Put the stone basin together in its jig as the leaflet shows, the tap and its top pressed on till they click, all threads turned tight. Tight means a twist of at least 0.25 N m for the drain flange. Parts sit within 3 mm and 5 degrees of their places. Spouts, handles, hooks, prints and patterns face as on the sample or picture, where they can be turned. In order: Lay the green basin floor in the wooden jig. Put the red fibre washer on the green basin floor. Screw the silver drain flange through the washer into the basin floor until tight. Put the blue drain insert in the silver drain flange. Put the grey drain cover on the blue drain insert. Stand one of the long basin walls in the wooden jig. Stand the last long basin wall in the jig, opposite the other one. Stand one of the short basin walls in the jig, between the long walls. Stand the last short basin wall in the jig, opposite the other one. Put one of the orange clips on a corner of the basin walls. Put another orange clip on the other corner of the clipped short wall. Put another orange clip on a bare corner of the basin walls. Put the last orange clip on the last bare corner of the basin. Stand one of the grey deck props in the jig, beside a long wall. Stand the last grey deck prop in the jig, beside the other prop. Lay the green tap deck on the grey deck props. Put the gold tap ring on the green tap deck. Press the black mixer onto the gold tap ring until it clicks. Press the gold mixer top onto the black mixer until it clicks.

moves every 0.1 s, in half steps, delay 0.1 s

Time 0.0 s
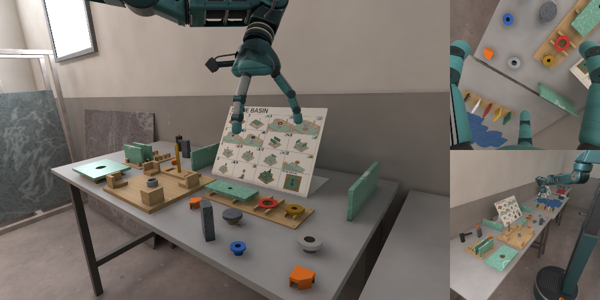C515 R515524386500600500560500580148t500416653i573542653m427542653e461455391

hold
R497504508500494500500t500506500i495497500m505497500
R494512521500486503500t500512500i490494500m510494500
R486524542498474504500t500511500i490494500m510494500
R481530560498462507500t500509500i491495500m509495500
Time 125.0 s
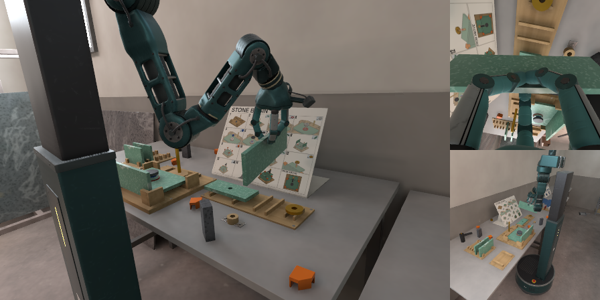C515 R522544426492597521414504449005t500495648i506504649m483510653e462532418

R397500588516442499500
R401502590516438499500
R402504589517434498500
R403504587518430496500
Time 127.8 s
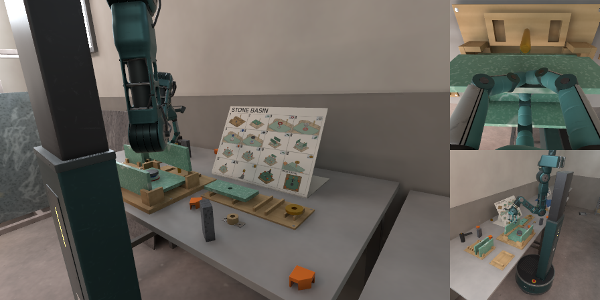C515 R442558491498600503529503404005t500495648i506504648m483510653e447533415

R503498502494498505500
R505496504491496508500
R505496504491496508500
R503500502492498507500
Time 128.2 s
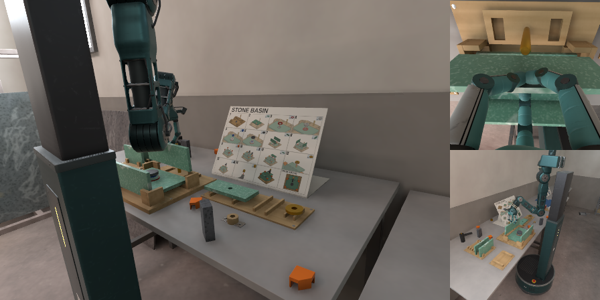C515 R442558491494600498532500405005t500495648i506504648m483510653e447534419

R502504501
R501506498
R501508498
R501508498
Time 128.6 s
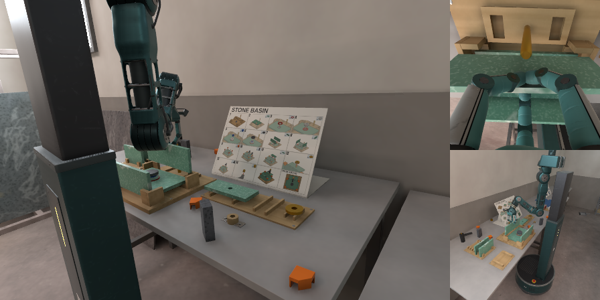C515 R442560491492600495532498405005t500495648i506504648m483510653e447534419

R501504498
R502500497
R504500498
R504502498
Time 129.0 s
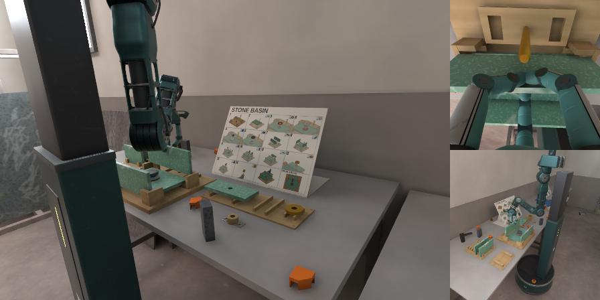C515 R443562491492600495532498405005t500495648i506504648m483510653e447534418

R500504500500500497500
R497506500499500494500
R496506502500500493500
R498504503503500492500
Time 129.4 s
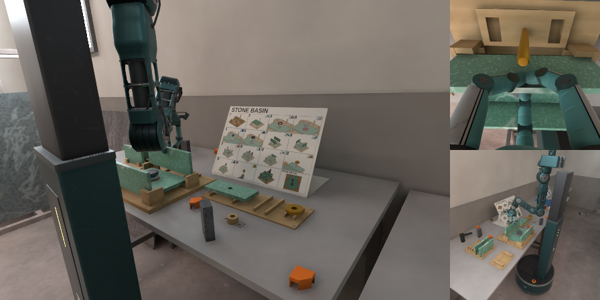C515 R443564491495600495532497405005t500495648i506504648m483510653e447534418

R499504502505498494500
R500506500505500496500
R500506500504500498500
R502508501
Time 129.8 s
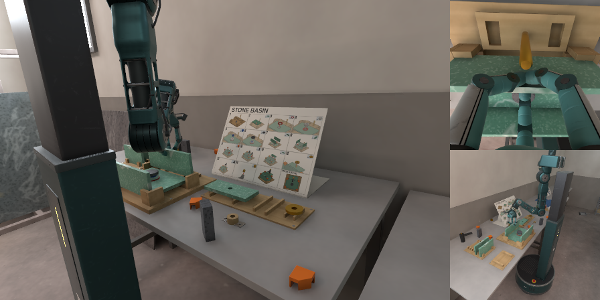C515 R442566492498600498532499405005t500495648i506503648m483510653e447534415

R502508501
R502508501
R502508501499500502500
R502508501
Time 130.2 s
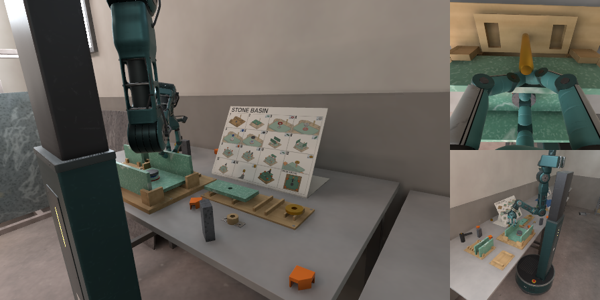C515 R442568492499600498532499405005t500495648i506503648m483510653e447533414

R502506501499500502500
hold
R500502500
hold
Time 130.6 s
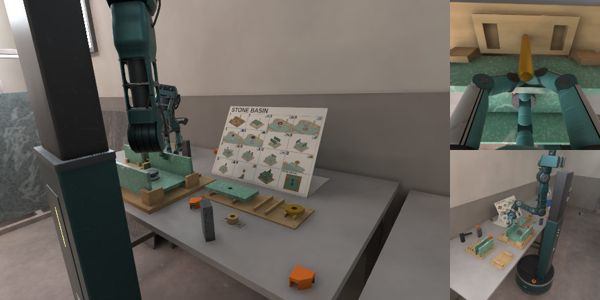C515 R443569492497600497532498405005t500495648i506503648m483510653e447533415

hold
R500504500t500518487i475486478m537478470
Rt500505495i489494491m524486484
Rt500487502i508505501m503498496
Rt500480504i517510504m494503499
Rt500478505i517510505m493504500
Ri515508504m492504501
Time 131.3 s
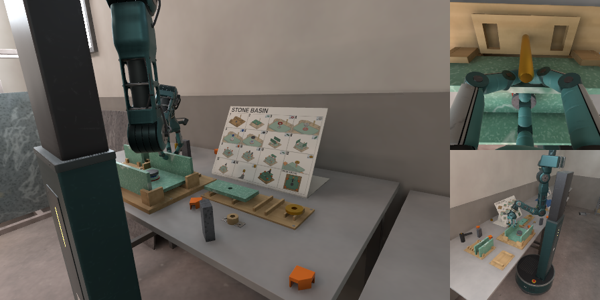C515 R443570492497600497532498405023t500480651i515509650m482511652e447533415

Rt500496501i505503502m496502501
Rt500501500i501501500m499500500
hold
hold
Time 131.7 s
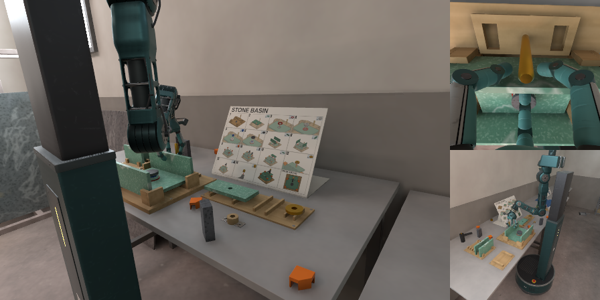C515 R443570492498600497532498405039t500472653i524514653m476514653e447533415

Rt500501500
hold
R500498500t500498500i502501500m499501500
R500484500t500495500i504502500m496502500
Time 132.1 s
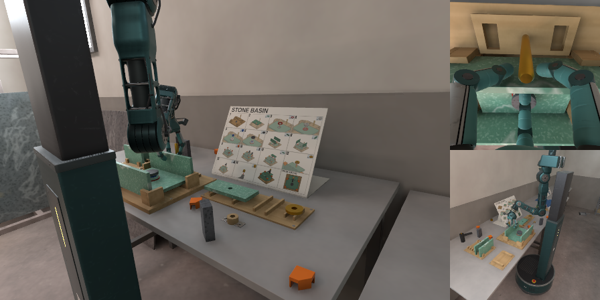C515 R443570492498600497532498405037t500474653i523513652m477514652e447533415

R500466500
R489452501501492498500
R476446505503482500500
R452454513507464500500
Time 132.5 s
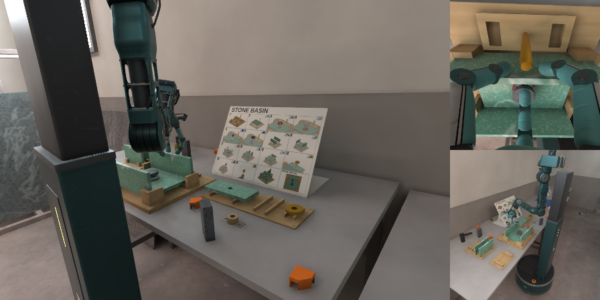C515 R441562492498600498535499406046t500469653i527515652m473516652e447534419

R429470521512448501500
R418482535513436500500
R419490549513432500500
R427496565512430497500
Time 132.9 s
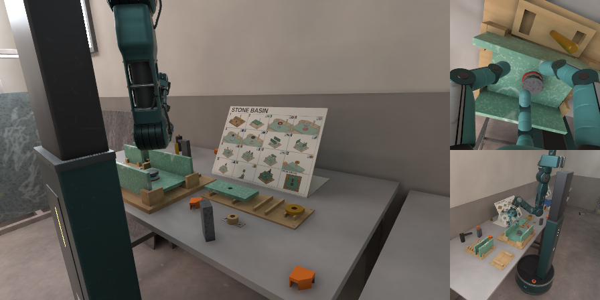C515 R427556498498600505568505427046t500469653i527516652m473516652e446534428

R432498576512428497500
R436500584512428494500
R439502587512430494500
R439502589513430493500
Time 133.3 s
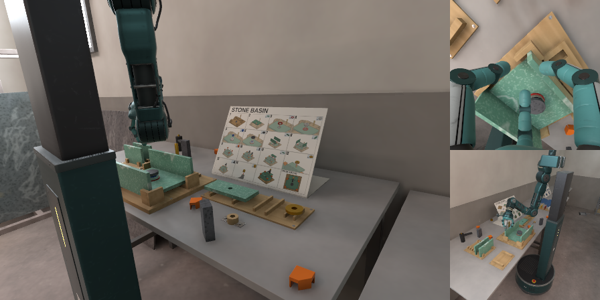C515 R412556514498599513596506471046t500469653i527516652m473516652e442530447

R441502591514430491500
R442504592513430490500
R442506592514430488500
R443504590514432488500
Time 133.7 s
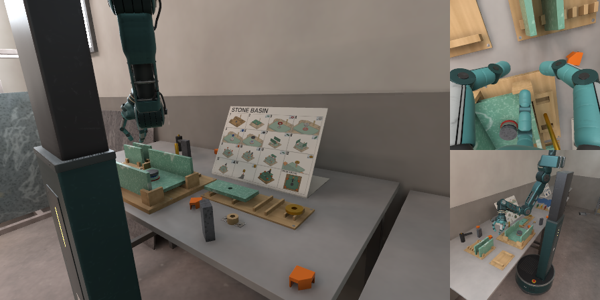C515 R400557534497598520598499522046t500469653i527516652m473516652e434520468

R447504585514436485500
R454504576513444487500
R461504561511452489500
R472504544509466492500
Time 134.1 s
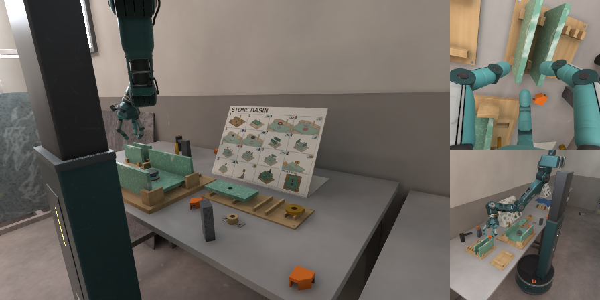C515 R389558551496596527579486560046t500469653i527516652m473516652e426503485

R480502530506476495500
R491502516502488497500
R498500506501496498500
hold
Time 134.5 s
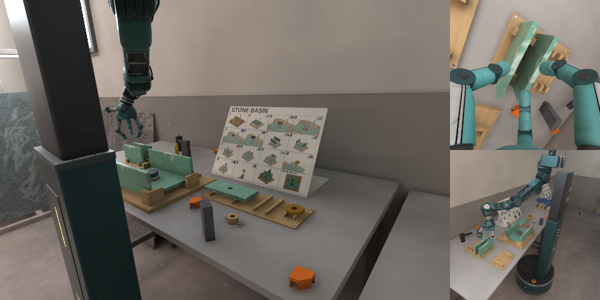C515 R385558557495595530568481571046t500469653i527516652m473516652e423495490

hold
hold
hold
R501504498
R501516498e500516500
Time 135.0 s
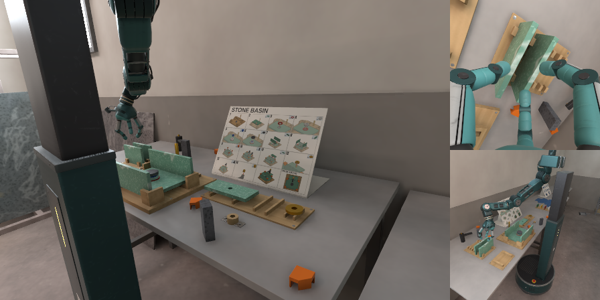C515 R386558557495595530568481571046t500469653i527516652m473516652e423495490

R500530500e500532500
R500540500e500542500
R500536500e500540500
R500524500e500528500
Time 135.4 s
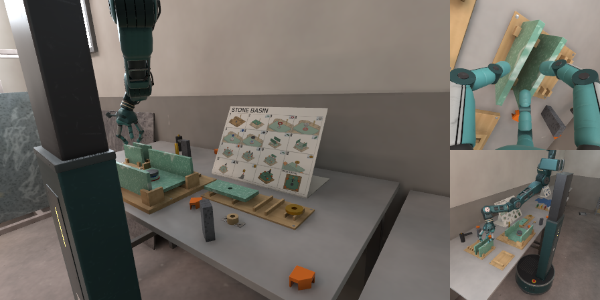C515 R386566557495595530568481571046t500469653i527516652m473516652e423503490

hold
hold
hold
hold
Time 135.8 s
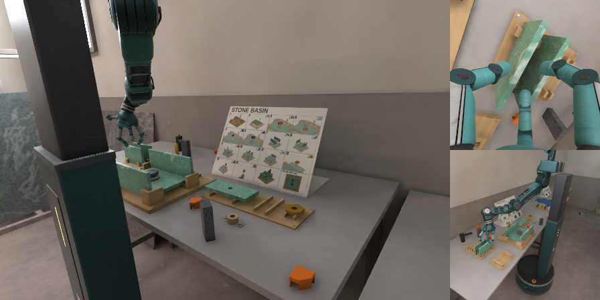C515 R386567557495595530568481571046t500469653i527516652m473516652e423504490

hold
R503518502
R506534505
R506542505
R503536502
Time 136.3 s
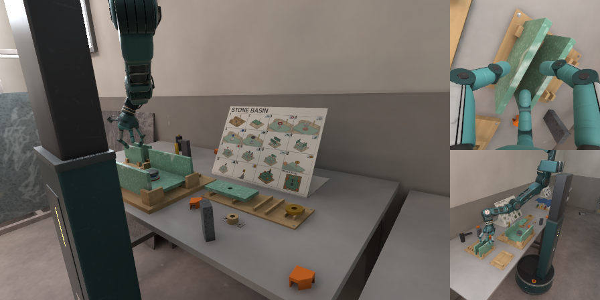C515 R386571557495595530568481571046t500469653i527516652m473516652e423502491

R500522500
hold
hold
hold
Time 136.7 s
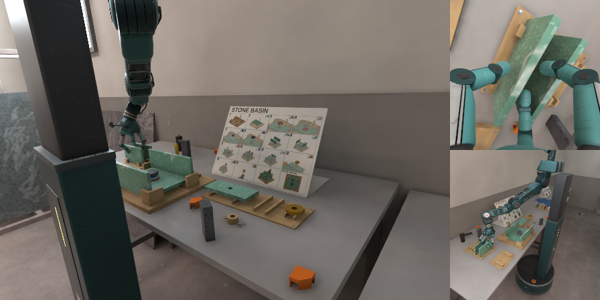C515 R386575557495595530568481571046t500469653i527516652m473516652e423500492

Rt500506500i495497500m505497500
Rt500511500i491495500m510494500
Rt500512500i490494500m510494500
Rt500512500i490494500m511494500
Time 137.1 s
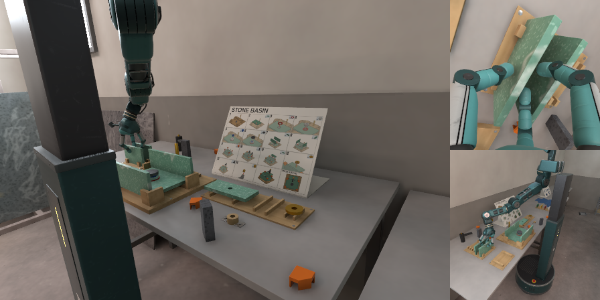C515 R386575557495595530568481571033t500476653i522513653m478512653e423500492

Rt500506500i495497500m505497500
Rt500513494i485491492m516491492
Rt500528481i466481472m533481472
Rt500541465i455474448m543475449
